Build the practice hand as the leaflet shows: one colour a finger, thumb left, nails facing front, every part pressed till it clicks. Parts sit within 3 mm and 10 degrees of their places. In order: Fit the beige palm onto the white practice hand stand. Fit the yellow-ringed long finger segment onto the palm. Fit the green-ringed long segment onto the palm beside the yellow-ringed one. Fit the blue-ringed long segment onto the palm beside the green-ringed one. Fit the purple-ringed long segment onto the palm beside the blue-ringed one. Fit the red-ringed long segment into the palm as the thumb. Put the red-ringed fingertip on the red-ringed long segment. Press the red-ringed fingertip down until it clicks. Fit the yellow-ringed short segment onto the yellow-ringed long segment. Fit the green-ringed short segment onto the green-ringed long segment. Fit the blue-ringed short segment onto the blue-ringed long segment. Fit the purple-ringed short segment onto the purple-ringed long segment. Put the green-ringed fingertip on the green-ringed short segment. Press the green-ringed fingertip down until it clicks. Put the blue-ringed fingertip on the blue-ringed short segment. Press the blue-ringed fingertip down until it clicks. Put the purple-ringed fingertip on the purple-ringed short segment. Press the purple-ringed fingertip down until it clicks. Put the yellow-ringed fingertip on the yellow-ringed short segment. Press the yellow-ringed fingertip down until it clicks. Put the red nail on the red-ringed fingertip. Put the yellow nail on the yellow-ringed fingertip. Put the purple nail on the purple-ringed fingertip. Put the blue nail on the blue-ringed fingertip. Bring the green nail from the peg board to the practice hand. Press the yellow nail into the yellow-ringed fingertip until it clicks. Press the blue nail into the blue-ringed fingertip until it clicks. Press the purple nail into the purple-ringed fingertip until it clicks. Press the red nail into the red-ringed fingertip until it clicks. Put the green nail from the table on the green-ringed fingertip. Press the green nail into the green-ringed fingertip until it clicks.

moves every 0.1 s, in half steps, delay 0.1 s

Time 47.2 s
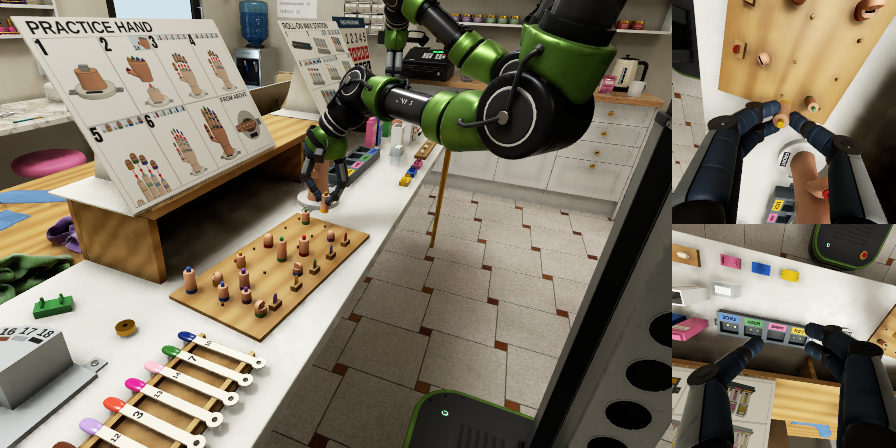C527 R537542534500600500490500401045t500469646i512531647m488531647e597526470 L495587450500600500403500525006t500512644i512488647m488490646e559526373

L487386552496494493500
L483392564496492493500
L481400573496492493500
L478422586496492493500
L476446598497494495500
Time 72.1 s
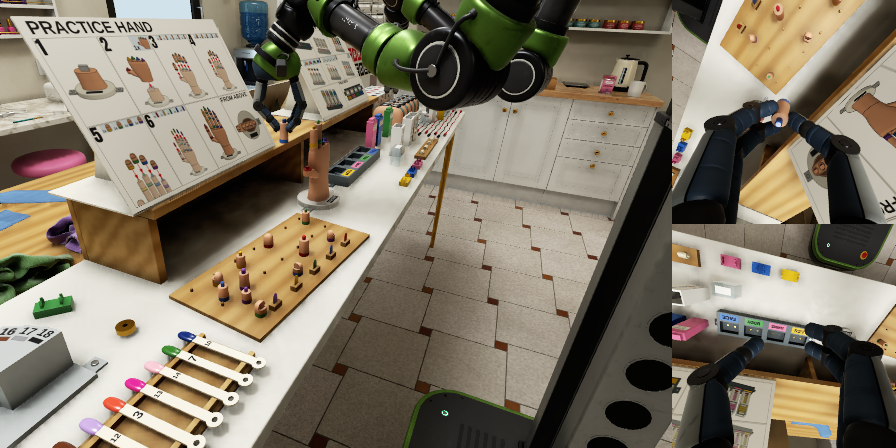C527 R537542534500600500490500401045t500469646i512531647m488531647e597526470 L473551457506600499401506488005t500511644i512485646m488491645e540516392

L557464611502516496500
L558478613502514496500
L558490613501512497500
L555498605502510499500
L548504591502508499500t500490496i500513495
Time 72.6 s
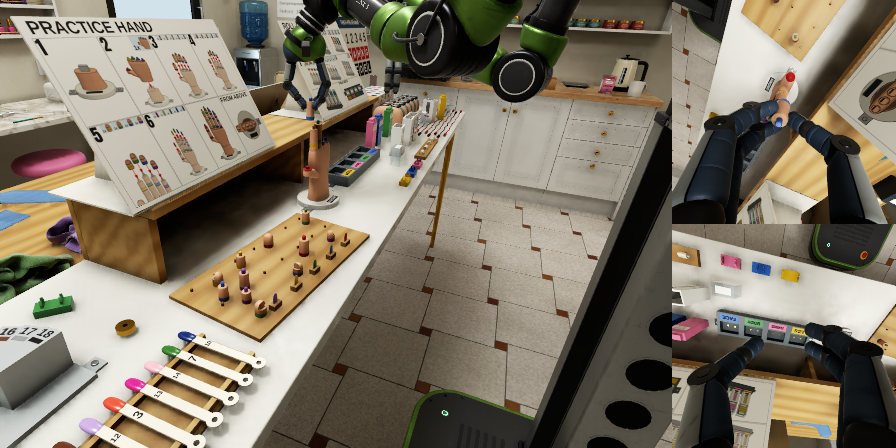C527 R537542534500600500490500401045t500469646i512531647m488531647e597526470 L485546482508600498400508499005t500511644i512485646m488491645e540508407

L533518560t500488495i500515494m500507497
L517534529t500486494i500516493m500508497
L506546508i500517493
L502548499t500491497i500513495m500504499
L501542497
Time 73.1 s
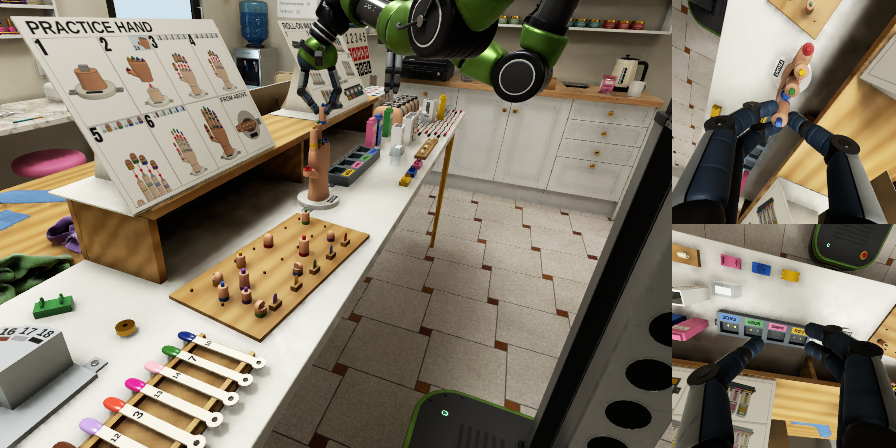C527 R537542534500600500490500401045t500469646i512531647m488531647e597526470 L491553493509600499400509502005t500511644i512486646m488491645e541503415

L502532496t500491496m500504498
L501518497t500490496
hold
hold
hold
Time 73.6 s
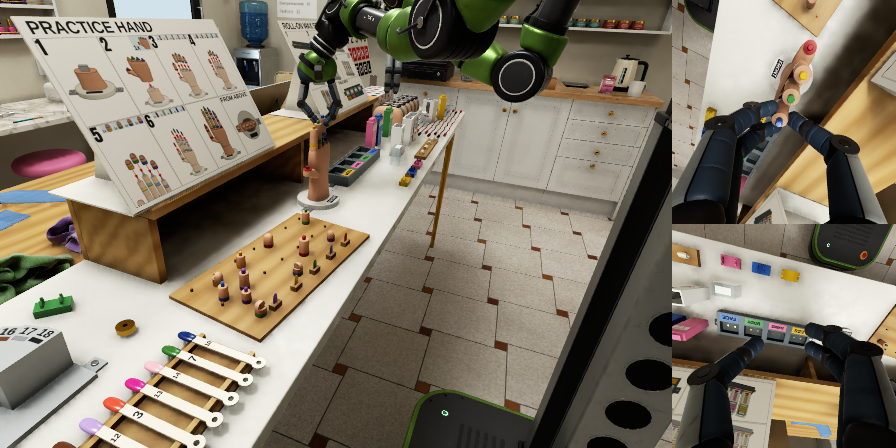C527 R537542534500600500490500401045t500469646i512531647m488531647e597526470 L491558493509600499400509502005t500511645i512486646m488491645e541503415

hold
hold
L501498494
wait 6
L501500497
L501502497499500503500
L501506497501500504500
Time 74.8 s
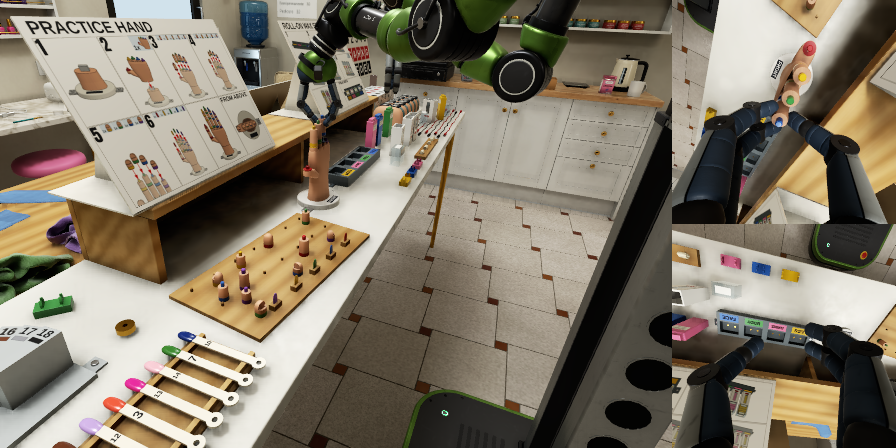C527 R537542534500600500490500401045t500469646i512531647m488531647e597526470 L490558492509600499400509502005t500511645i512486646m488491645e541503414

L502510496
L502512496
L502512496
L502512496
L502510496
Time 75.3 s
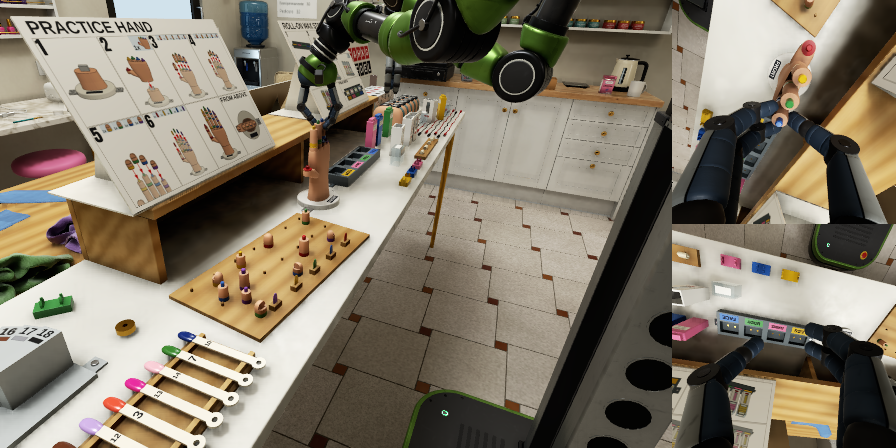C527 R537542534500600500490500401045t500469646i512531647m488531647e597526470 L490560492507600499400507502005t500511645i512486646m488491645e542504414

L502510496
L501510494i500514494
L501514494t500488495i500516493m500506498
L501516494t500486494i500517493m500507498
L501518494t500486493i500517492m500508497
